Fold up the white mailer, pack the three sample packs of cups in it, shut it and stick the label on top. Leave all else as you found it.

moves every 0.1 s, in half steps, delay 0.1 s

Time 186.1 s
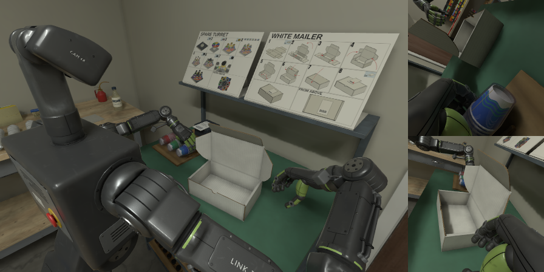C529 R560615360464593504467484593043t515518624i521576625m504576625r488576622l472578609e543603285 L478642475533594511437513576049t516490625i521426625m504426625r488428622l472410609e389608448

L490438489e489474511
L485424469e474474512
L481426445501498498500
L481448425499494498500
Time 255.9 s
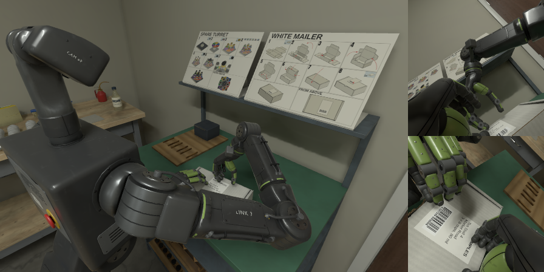C529 R522631397515597483419522555043t515518625i521576625m504576625r488576622l472578609e548604326 L497627380575550544457587475038t515480625i521427626m504427625r488427622l473425609e405642412

L489500501
L490498499
L492498500
hold
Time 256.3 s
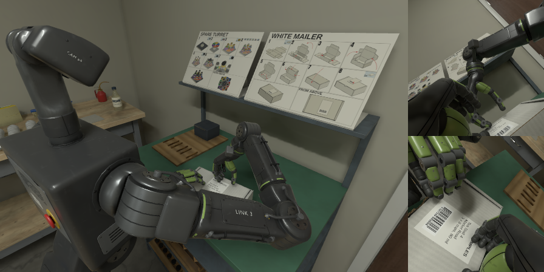C529 R522631397515597483419522555043t515518625i521576625m504576625r488576622l472578609e548604326 L494627380574550544457586475038t515480625i521427626m504427625r488427622l473425609e403642412

hold
hold
R507494496 L485496540e478484538
R504480493 L470492581e448468571
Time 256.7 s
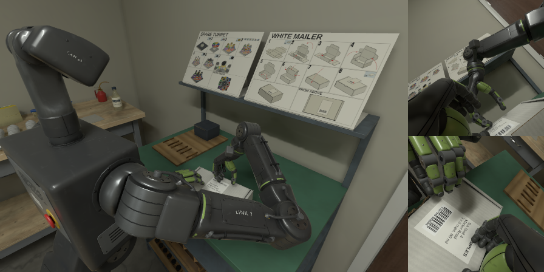C529 R522631396515597482420523555045t515518625i521576625m503578627r488576622l472578609e548604327 L493626383574550544457586475038t515480625i521427626m504427625r488427622l473425609e401641415

R487482480m500502501 L455490598e425460579
R467488462497500497500m501498498 L445488591e415454571
R457492451495502497500m501496497 L440484586e411448563
R461498452 L443478582e412440557
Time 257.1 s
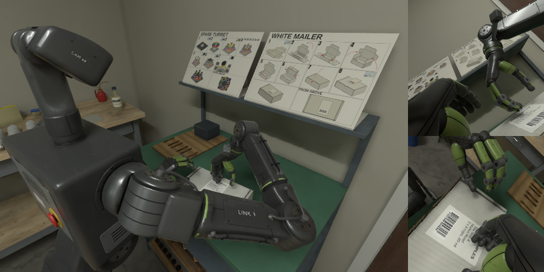C529 R517628390517596479420526555044t515518625i521576625m504577626r488576622l472578609e549603323 L483624403574550544456586474038t515480625i521427626m504427625r488427622l473425609e383631431

R476516467 L449474584e414432552
R490532485 L453468585e412424543
R497526495 L454466587e411420532
R501510498 L456468579e416424519
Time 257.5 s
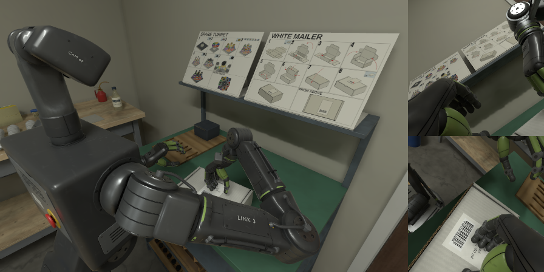C529 R514632386516596479421525555041t515518625i521575625m504574624r488575621l472578609e549604319 L472618422574550544457586474038t515480625i521427626m504427625r488427622l473425609e364615441

R501492496m500503502r500502500 L473480549
R498476493i499502501m500504502
R484474473 L501498498
R469488454m500500499
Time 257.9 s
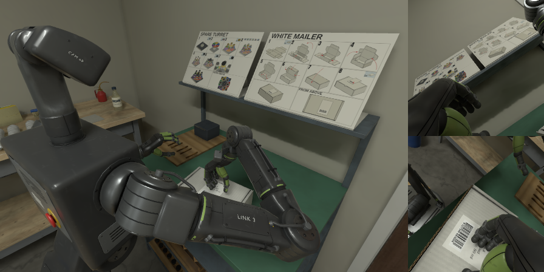C529 R512629383516596478421526555044t515518625i521576626m504577626r488577621l472578609e550603318 L469615429574551544457586474038t515480625i521427626m504427625r488427622l473425609e357609442

R473514462
R485530479m500499500
R496526493
R499508498
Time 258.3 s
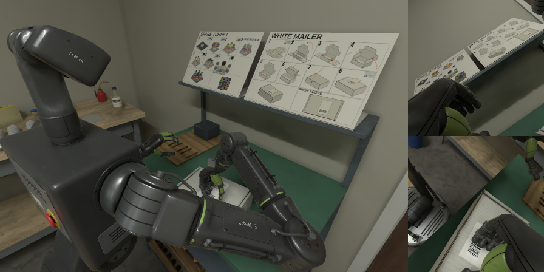C529 R508632378516596479421525555042t515518625i520575625m504574624r488577621l472578609e549604313 L468615428574550544457586474038t515480625i521427626m504427625r488427622l473425609e357609442

R501490496i501501500m500502501
R505468495i501502500m500503501
R527446484
R549434470
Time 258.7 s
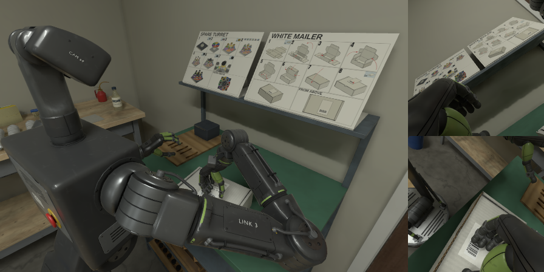C529 R511626377516596478421526555043t515518625i521576625m504576625r488577621l472578609e550601313 L469615429574550544457586474038t515480625i521427626m504427625r488427622l473425609e357609442

R565436459
R575446458
R581454459
R583458460
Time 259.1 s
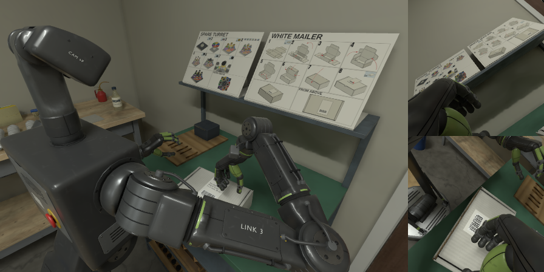C529 R527614368516596479421526555044t515518625i521576625m504576625r488577621l472578609e552592302 L469615428574550544457586474038t515480625i521427626m504427625r488427622l473425609e357609442

R581460459
R576462464
R545474477
R513490491
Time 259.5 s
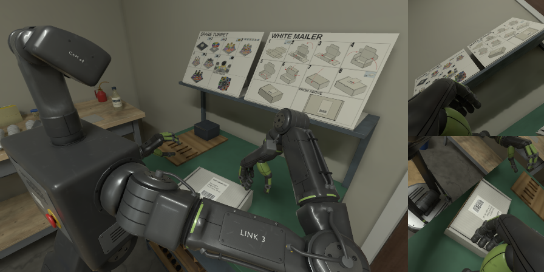C529 R542607361516596479421525555044t515518625i521576625m504576625r488577621l472578609e552587295 L469615428574550544457586474038t515480625i521427626m504427625r488427622l473425609e357609442

hold
hold
hold
hold
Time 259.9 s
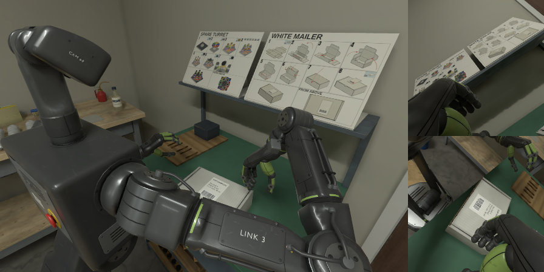C529 R542607361516596479421526555044t515518625i521576625m504576625r488577621l472578609e552587295 L469615428574550544457586474038t515480625i521427626m504427625r488427622l473425609e357609442

L497498497
hold
L496498499
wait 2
Rt500494500i500506500m500505500r500506500l500506500 Lt500505500i500495500m500495500r500495500l500495500
Rt500490500i500509500m500509500r500509500l501506501 Lt500512500i500488500m500488500r500487500l500490500
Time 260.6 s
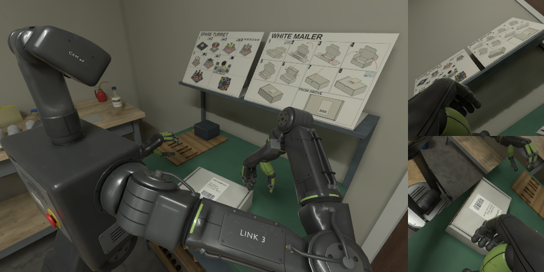C529 R542607361517596479421526555044t515518625i521576625m504577625r488577621l472579609e552587295 L469615428574550544457586474038t515480625i521427626m504427625r488427622l473424609e357609442

hold
Rl500502500 Lm500493500
Rl499503499 Ll500497500
Ll500497500
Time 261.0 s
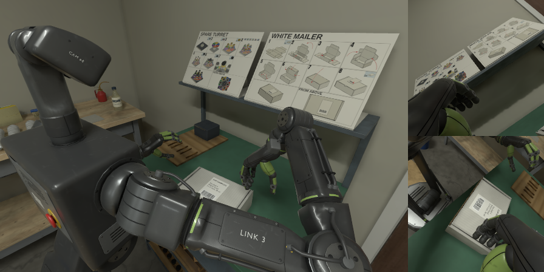C529 R542607361516596479421526555062t515508625i521585625m504585625r488585621l473585610e552587295 L469615428574550544457586474061t515491625i521415626m504415625r488414622l473414609e357609442

hold
Rl500501500
hold
hold
